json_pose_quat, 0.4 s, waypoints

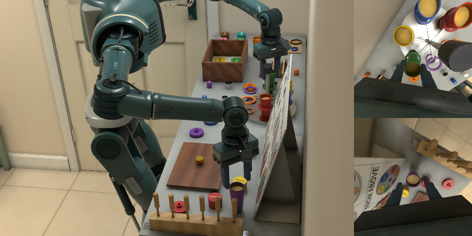R 345 -544 108, 1 1 -100, -90 -44 -1, 54. L 520 48 107, -1 0 -100, -96 -28 1, 39. Base. Camera 251 -1705 1009, -4 86 -52, 100 -1 -8
{"right": {"position": [0.345, -0.544, 0.108], "rotation": [0.004, -0.849, 0.528, -0.001], "gripper": 0.054}, "left": {"position": [0.520, 0.048, 0.107], "rotation": [0.004, 0.798, -0.602, -0.003], "gripper": 0.039}, "base": [0.000, 0.000, 0.000]}

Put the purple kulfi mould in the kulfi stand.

{"right": {"position": [0.345, -0.544, 0.078]}, "left": {"position": [0.520, 0.049, 0.085], "gripper": 0.029}}
